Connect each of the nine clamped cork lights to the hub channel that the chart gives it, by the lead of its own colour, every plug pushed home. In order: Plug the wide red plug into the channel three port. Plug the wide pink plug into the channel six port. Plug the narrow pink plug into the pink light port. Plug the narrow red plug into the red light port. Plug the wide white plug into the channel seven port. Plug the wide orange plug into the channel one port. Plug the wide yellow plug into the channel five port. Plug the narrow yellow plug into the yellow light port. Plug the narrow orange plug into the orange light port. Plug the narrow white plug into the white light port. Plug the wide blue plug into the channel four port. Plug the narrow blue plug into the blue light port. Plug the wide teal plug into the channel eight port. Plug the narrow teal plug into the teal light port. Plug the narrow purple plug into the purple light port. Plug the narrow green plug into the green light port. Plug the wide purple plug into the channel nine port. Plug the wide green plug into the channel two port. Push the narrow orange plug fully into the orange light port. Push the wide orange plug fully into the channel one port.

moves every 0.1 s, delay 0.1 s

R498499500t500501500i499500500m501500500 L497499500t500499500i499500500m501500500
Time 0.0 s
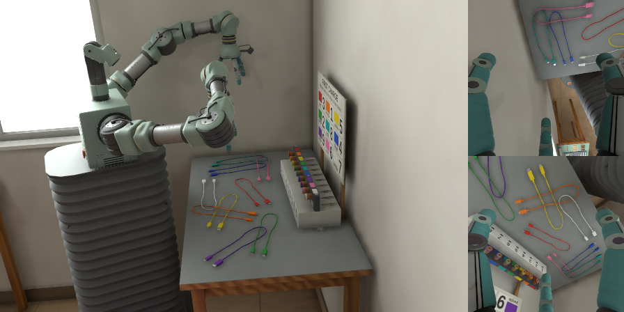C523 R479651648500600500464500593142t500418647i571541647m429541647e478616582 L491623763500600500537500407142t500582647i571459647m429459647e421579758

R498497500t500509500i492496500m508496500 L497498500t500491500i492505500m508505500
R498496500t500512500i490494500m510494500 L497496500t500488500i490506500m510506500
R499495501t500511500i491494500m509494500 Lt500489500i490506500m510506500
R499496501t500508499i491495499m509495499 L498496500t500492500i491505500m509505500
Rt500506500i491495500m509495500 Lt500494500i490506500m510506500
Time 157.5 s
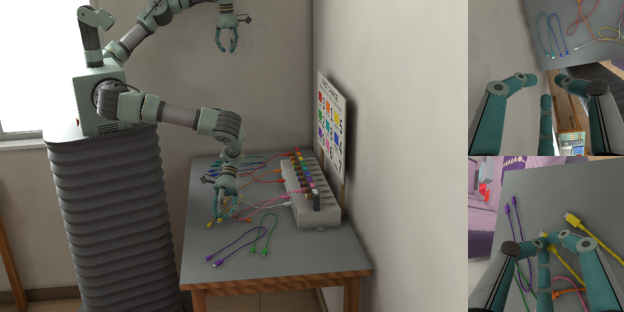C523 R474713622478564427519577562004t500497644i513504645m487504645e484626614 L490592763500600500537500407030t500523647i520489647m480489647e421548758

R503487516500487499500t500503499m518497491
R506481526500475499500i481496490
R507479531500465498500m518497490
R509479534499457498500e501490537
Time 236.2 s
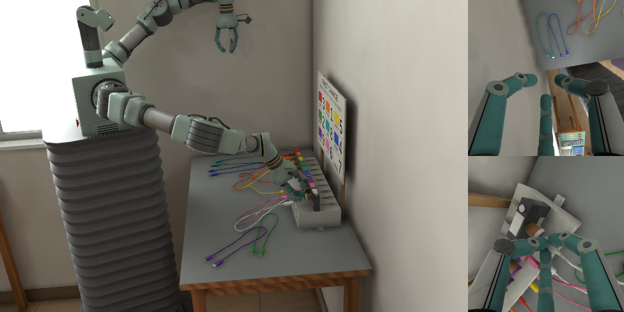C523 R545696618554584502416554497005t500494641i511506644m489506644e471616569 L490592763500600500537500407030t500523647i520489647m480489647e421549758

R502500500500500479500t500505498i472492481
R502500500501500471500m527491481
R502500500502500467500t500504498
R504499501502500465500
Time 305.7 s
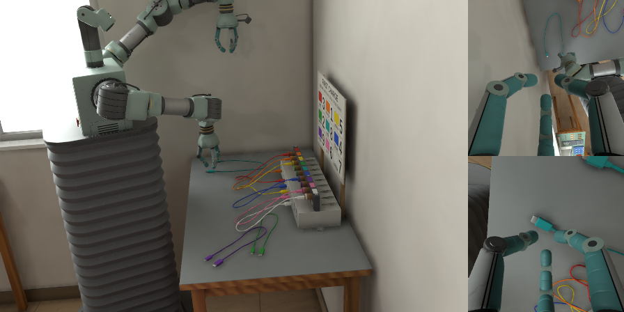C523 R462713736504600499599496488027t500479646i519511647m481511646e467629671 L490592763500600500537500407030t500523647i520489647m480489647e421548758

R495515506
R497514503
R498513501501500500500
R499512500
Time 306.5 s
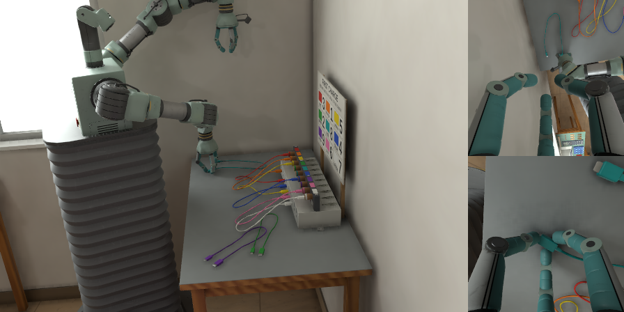C523 R460720739503600501599497488019t500482645i515509646m485509645e463634673 L490592763500600500537500407030t500523647i520489647m480489647e421548758

R502503498t500506498i492495496m507496497
R502498497i492496496m508496497
R502493497t500505499i491496497
R502488497t500506498i490496496m510495495
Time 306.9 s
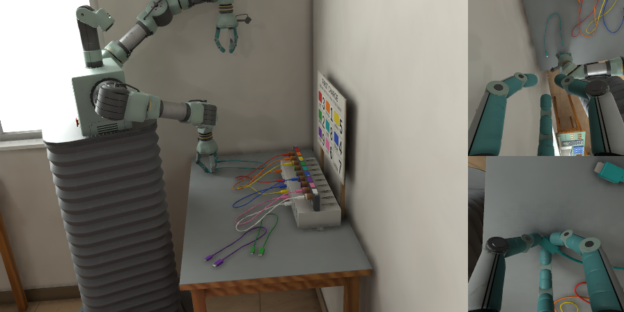C523 R460720738503600500599497488016t500484645i514507645m486507645e463634673 L490592763500600500537500407030t500523647i520489647m480489647e421549758

R501484498t500507497i489495495m511495494
R499482498i488495494m512495494
R498483498t500505498i487494493m512495494
R499487499i486495492m513495493
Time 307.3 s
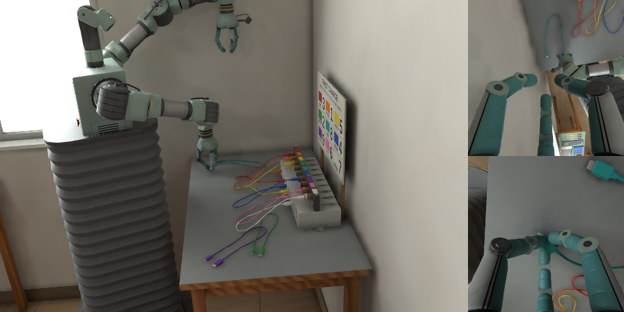C523 R461716738504600500599496488010t500489642i514505645m486505644e465631673 L490592763500600500537500407030t500523647i520489647m480489647e421548758

Rt500505498i485494492m514495493
R500496499i484494491m515495492
Rt500506496i483494490m517495491
Rt500507496
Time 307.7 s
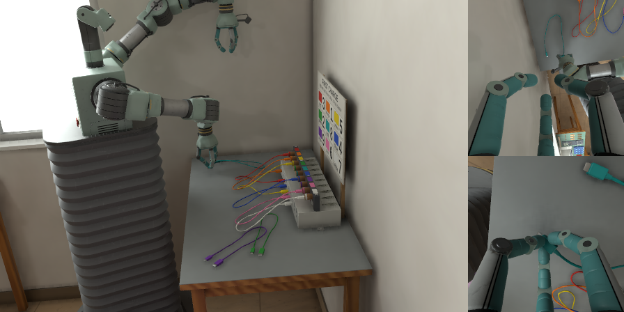C523 R461714738504600500599496488010t500490642i513504644m487504644e466630673 L490592763500600500537500407030t500523647i520489647m480489647e421548758

hold
R499498497m517494490
R497497490500498500500
R496496481500494500500
R493494469500485500500m517495491
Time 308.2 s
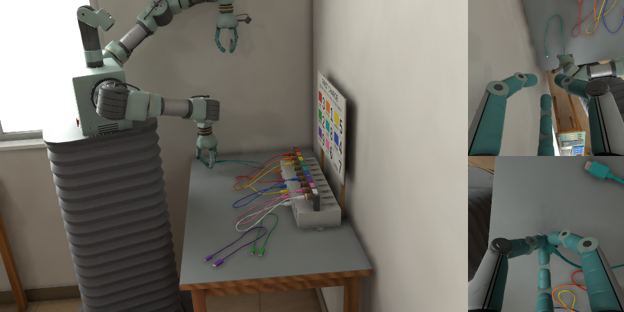C523 R460714736504600500599496489009t500490642i513504644m487504644e467630671 L490592764500600500537500407030t500523647i520489647m480489647e421548758

R492492459500475500500
R492491452500466501500
R493492449499461503500
R495492449497460506500
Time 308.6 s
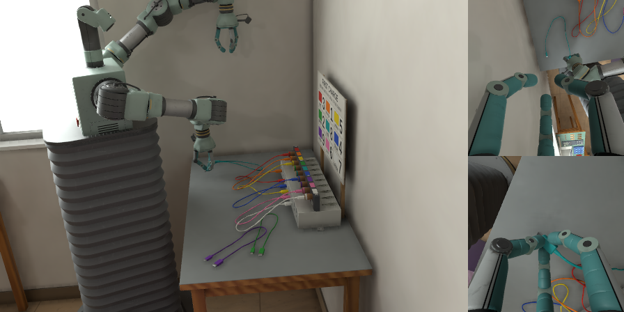C523 R458712723503600501598497520009t500490642i513504644m487504644e475628659 L490592763500600500537500407030t500523647i520489647m480489647e421548758

R497493448495460509500
R500492444493462511500
R502493439492464512500
R504493434490467512500
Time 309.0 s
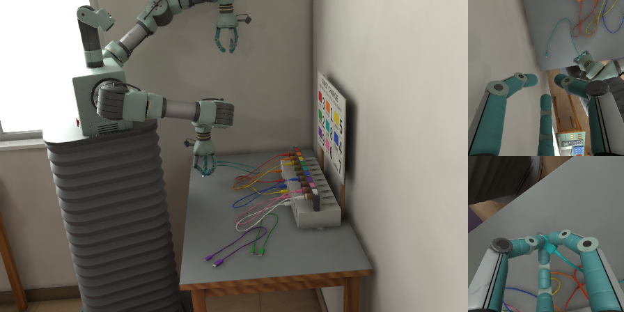C523 R457710706493600495581508559009t500490642i513504644m487504644e480627646 L490592763500600500537500407030t500523647i520489647m480489647e421548758

R506495432488468512500
R508496431486469511500
R509498432485469510500m518496491
R510502433483468509500
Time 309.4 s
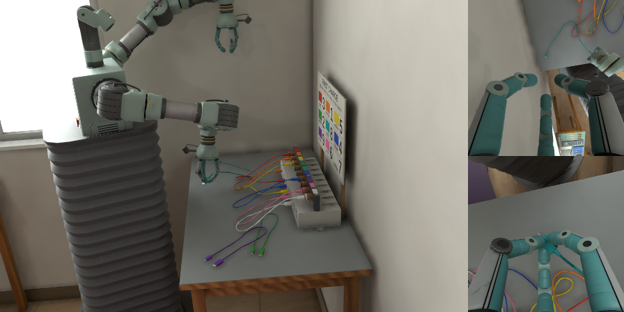C523 R459709684486597478554526580009t500490642i513504644m487504644e484624635 L490592763500600500537500407030t500523647i520489647m480489647e421548758

R511506435482468509500
R512513443481467507500
R511518453481469506500i482495490
R509521469483473504500
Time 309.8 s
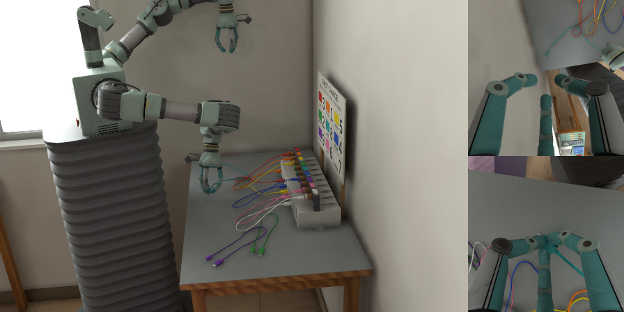C523 R463712665489589456522546586009t500490642i513504644m487505644e484625632 L490592763500600500537500407030t500523647i520489647m480489647e421548758

R507521484487480502500t500507496
R505519495492488501500
R503517500496494500500t500505497i487496493m513496493
R501512501t500502499i495499498m505499498e494514504
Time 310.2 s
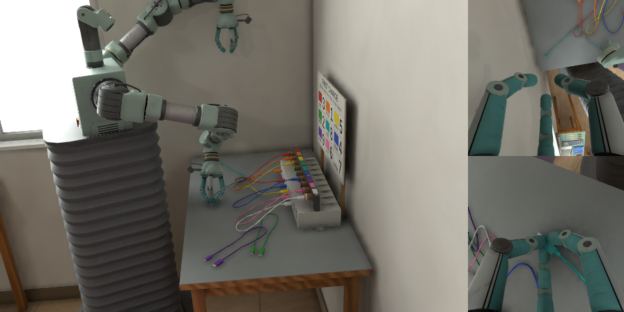C523 R465719661496583444505556583009t500490642i513505644m487505644e482630637 L490592763500600500537500407030t500523647i520489647m480489647e421548758

R500506500t500499500i501500500m499500500
Rt500498500i502501500m498501500
Rt500496500i503502500m498502500
Rm498502500
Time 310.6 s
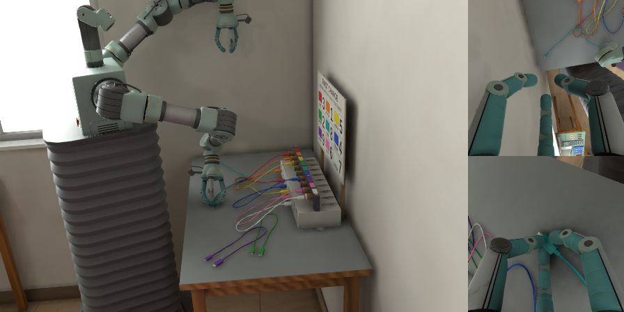C523 R465720661497583444505556583014t500488642i515505644m484505644e481632637 L490592763500600500537500407030t500523647i520489647m480489647e421548758

hold
hold
Rm499502500
Ri502502501
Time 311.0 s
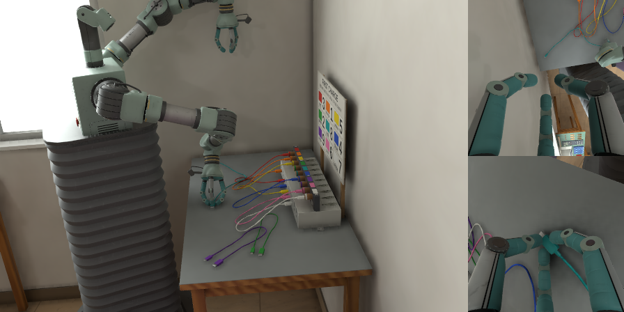C523 R465720661497583444505556583016t500486642i516506644m484506644e481632637 L490592763500600500537500407030t500523647i520489647m480489647e421548758

hold
Ri502503501m499502501
hold
Ri503503501
Rm498502501
Rt500498500i504504501m497503501
R500498501496501500500
R500496503491502501500i504504502m497503501
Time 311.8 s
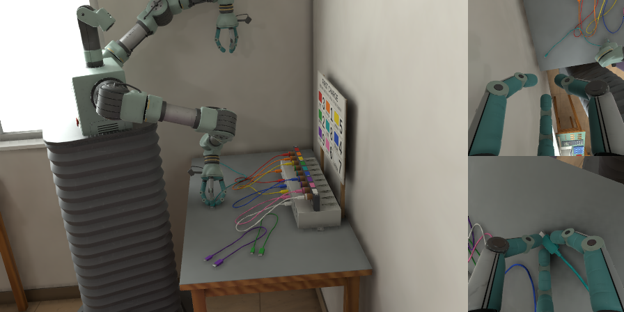C523 R465720661497583444505556583019t500485642i517507644m483507644e481632638 L490592763500600500537500407030t500523647i520489647m480489647e421548758

R500496505485504501500
R500497506483505501500t500492504i504506503m496505503
R500498506482505501500m498503502
R499499505484505501500t500494504i501504502m500502502
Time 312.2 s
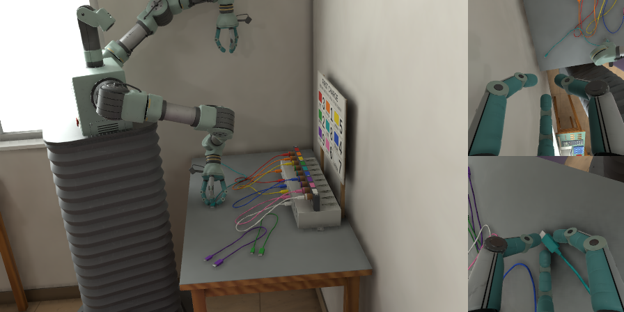C523 R466719662493574433507568573027t500480644i520510646m480510645e478632649 L490592763500600500537500407030t500523647i520489647m480489647e421548758

R499500503489503501500t500501500i496500499m503500499
Rt500506498i492497497m507497497
Rt500500501i500501500m500501500
R499500499t500498501
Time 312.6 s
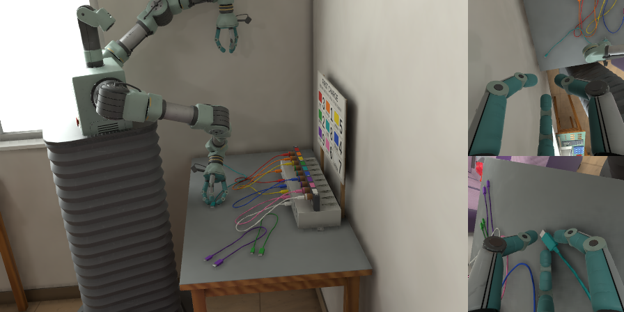C523 R466719663490565425509576564022t500480645i516509645m483509644e475634655 L490592763500600500537500407030t500523647i520489647m480489647e421548758

hold
hold
Ri503502502m498502502
Ri503503502m497503502
hold
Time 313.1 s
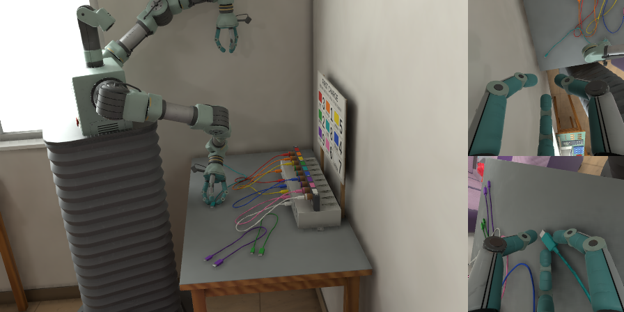C523 R466719663490565424509576564027t500477647i519510646m482510646e474634655 L490592763500600500537500407030t500523647i520489647m480489647e421548758

R500501499500502500500
R500503499499503500500i503504502m497504502
R500504499m496504502
R500506499500502500500i503506502
R499506498m495506503
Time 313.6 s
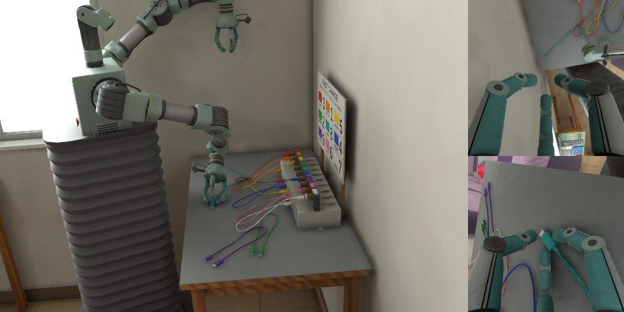C523 R466720663488564424510577563027t500477647i519508646m482508646e474635655 L490592763500600500537500407030t500523647i520489647m480489647e421548758

R499506497t500504500i497504501m501503502
R499506497500501500500t500505500i495503501m503503502
Rt500505500i495503501m504503502
Rt500505500i494503501m505503501
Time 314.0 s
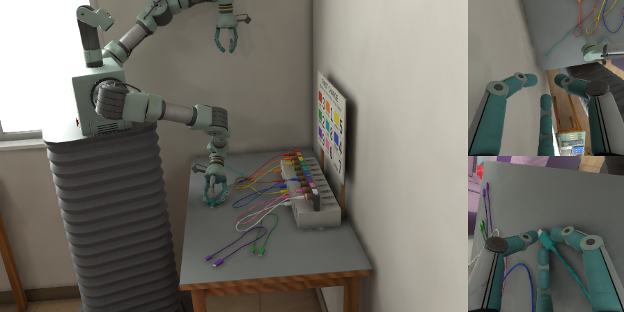C523 R466720664488565425511576564021t500481647i518503646m483504645e473636656 L490592764500600500537500407030t500523647i520489647m480489647e421548758

R499503496t500505500i494504501m505504501
Rt500505500i495504501m505504501
Rt500505500i499507501m501506501
Rt500505500
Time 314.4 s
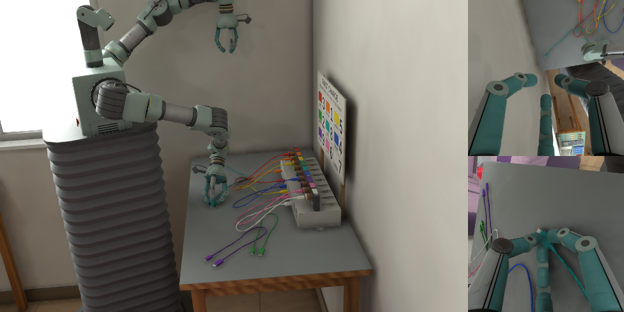C523 R466721664487564424511577563012t500487647i515501646m486502646e473636656 L490592763500600500537500407030t500523647i520489647m480489647e421548758

Rt500505500
Rt500505500
hold
Rt500504497i493503498m507502498
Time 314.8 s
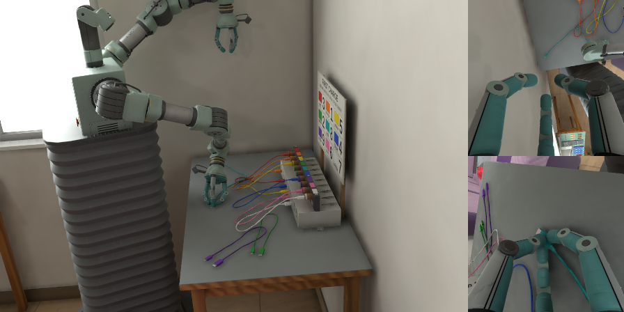C523 R466721664487564424511577563009t500492647i515502645m486502645e473636656 L490592763500600500537500407030t500523647i520489647m480489647e421548758

Rt500509494i487499495m513499495
Rt500512492i482496491m518496491
R499501497
R499495497t500510494
R499487497t500509495m516497493
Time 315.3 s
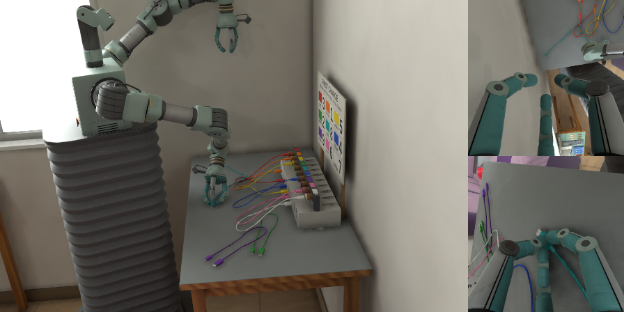C523 R466721663487564424511577563006t500494645i513502645m487502645e473636655 L490592763500600500537500407030t500523647i520489647m480489647e421548758

R499479498m516497492
R500473499t500505497m517495491
R499478499i483495491m518495490
Rt500504498
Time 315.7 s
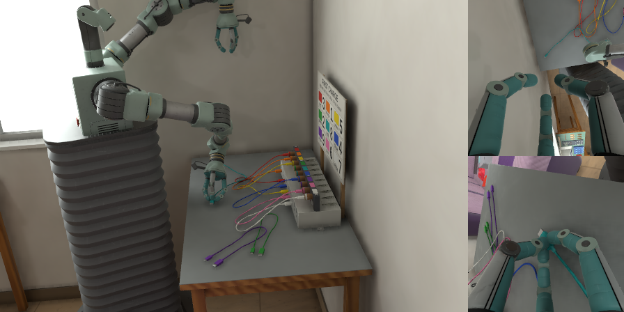C523 R466714663487565425511576564004t500497644i513503645m487503645e476630654 L490592763500600500537500407030t500523647i520489647m480489647e421548758

hold
Ri483496491
Ri482496491
hold
R499498498m519496490
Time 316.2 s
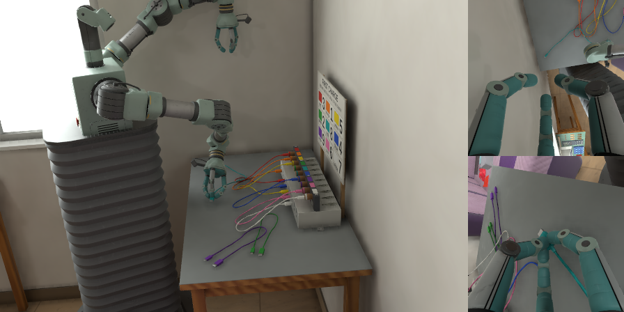C523 R466713663487564425511577563004t500496644i513503645m487503645e477629654 L490592763500600500537500407030t500523647i520489647m480489647e421548758

R497498494t500504498
R495497489501500500500
R493496482503500499500m518496490
R492495476506499499500t500503498
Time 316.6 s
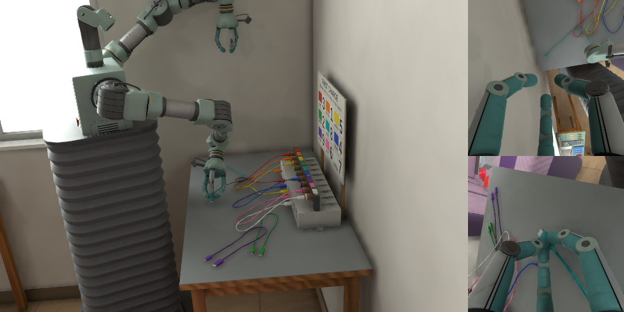C523 R465713661487565425511576564004t500497644i513503645m487503645e478628652 L490592763500600500537500407030t500523647i520489647m480489647e421548758

R492494471509496498500t500503499m519496490
R492494467512492498500i481496490e516493451
R492492462516486498500
R494491458520481499500
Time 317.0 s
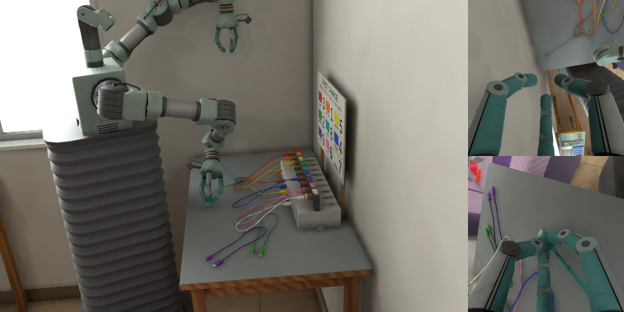C523 R463712651494573432508568573004t500497644i513503645m487503645e483625638 L490592763500600500537500407030t500523647i520489647m480489647e421548758

R499489456522474500500m519497490
R504487456522469501500t500502499
R511486458518465502500i481497490
R517485461513462502500
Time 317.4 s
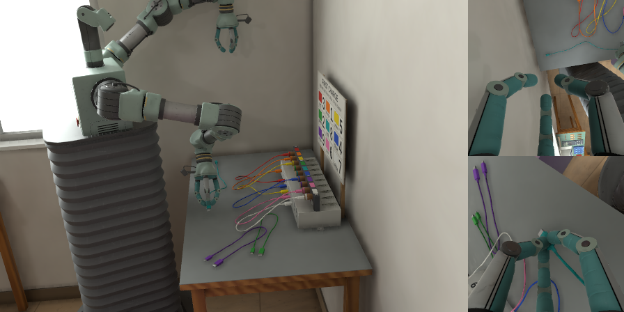C523 R464709638511587452482549585004t500497644i513503645m487503645e485622612 L490592763500600500537500407030t500523647i520489647m480489647e421548758

R523484466507460501500
R527484472503459500500e486493436
R529483481500460499500t500501499e485495447
R529483488499462498500e486493455
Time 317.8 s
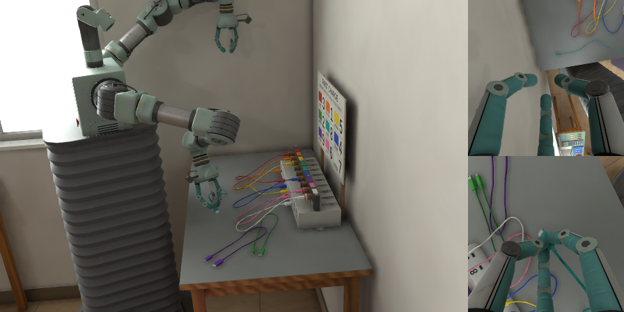C523 R471705629526590465451543575004t500497644i513503645m487503645e481620591 L490592763500600500537500407030t500523647i520489647m480489647e421548758

R529483496499464498500m520497489
R529483503499465497500t500502499
R530484509499467498500
R531484513498467497500
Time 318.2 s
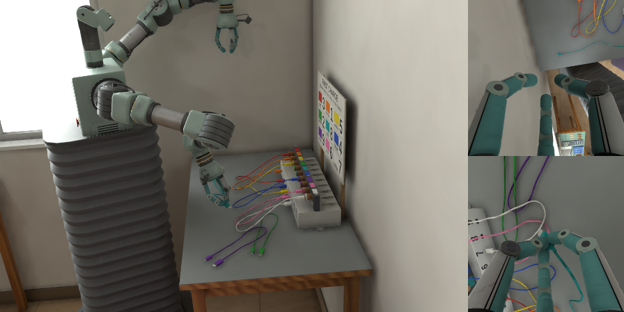C523 R481700628539589478426545551005t500496644i513503645m487503645e477617580 L490592763500600500537500407030t500523647i520489647m480489647e421548758

R533484517497467495500
R536485520497467491500i480497489
R538487520496467485500
R539491518496470479500
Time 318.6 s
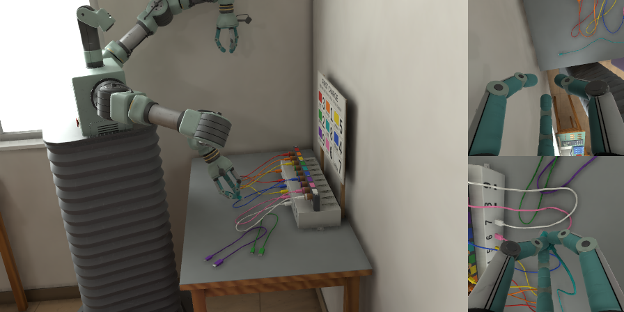C523 R493696634550586491416550521004t500496644i513503645m487503645e476615577 L490592763500600500537500407030t500523647i520489647m480489647e421548758

R543499516497478472500
R547507514498486469500m521497488
R548519512500493473500e503528519
R548528508501497480500e505524522
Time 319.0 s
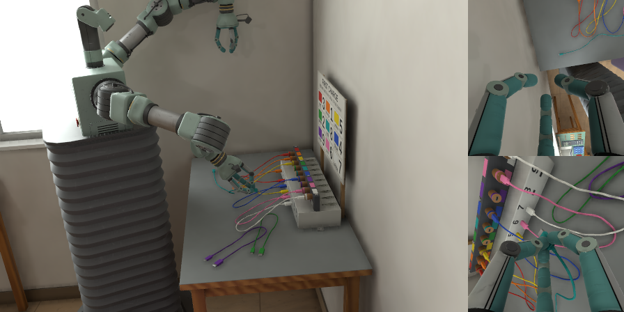C523 R508696639572569502431572500004t500496644i513503645m487503645e475621578 L490592763500600500537500407030t500523647i520489647m480489647e421548758

R543533500e504517518
R538534491e502512512
R530529483
R523525478500500499500
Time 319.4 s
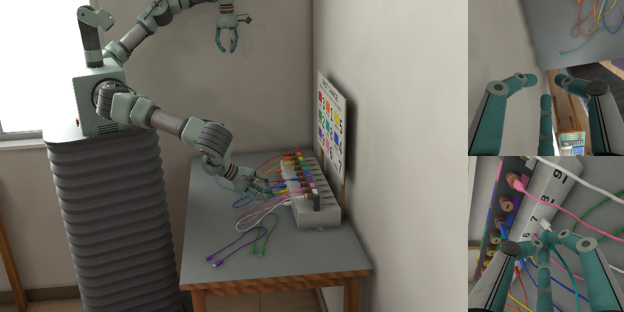C523 R522705638581559504441581500004t500496644i513503645m487503645e476626582 L490592763500600500537500407030t500523647i520489647m480489647e421548758

R517519478i479497489e493510492
R512515480t500507496i484495492m516495492
R508511484
R506508489t500507496
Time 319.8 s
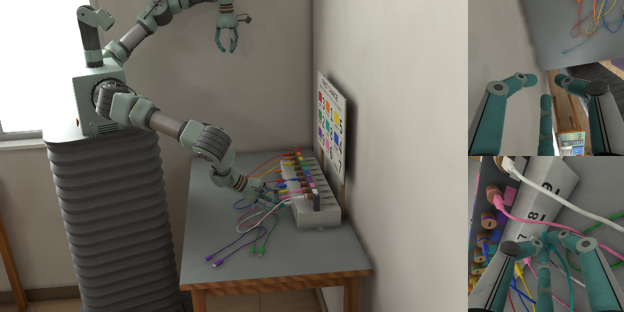C523 R528712632581558504442581500004t500497644i513503645m487503645e474628579 L490592763500600500537500407030t500523647i520489647m480489647e421548758

hold
hold
hold
hold
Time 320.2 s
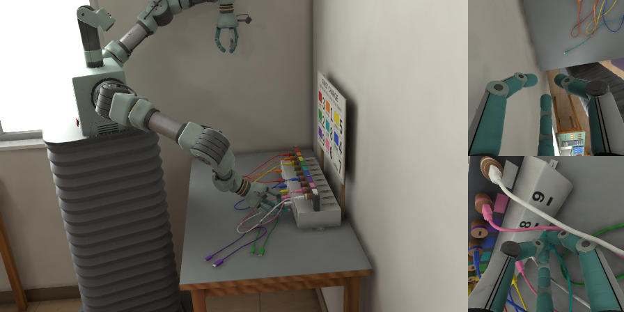C523 R529714630581558504442581500004t500498643i513503645m487503645e473629579 L490592763500600500537500407030t500523647i520489647m480489647e421548758

hold
hold
hold
R498498502
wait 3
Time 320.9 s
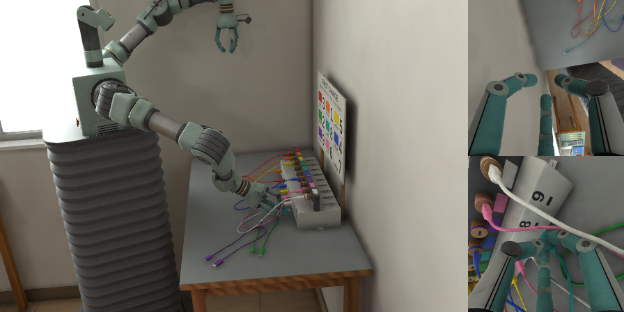C523 R529714630581558504442581500004t500498643i513503645m487503645e473629579 L490592763500600500537500407030t500523647i520489647m480489647e421548758

hold
R504497500500499500500
R509496500
R511496500
R508497501
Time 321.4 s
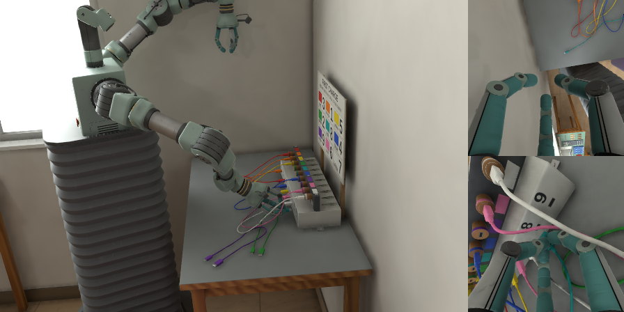C523 R531714630581558504441581499004t500498643i513503645m487503645e474628579 L490592763500600500537500407030t500523647i520489647m480489647e421548758

R505498501
R505498501
R505498501
R504498501
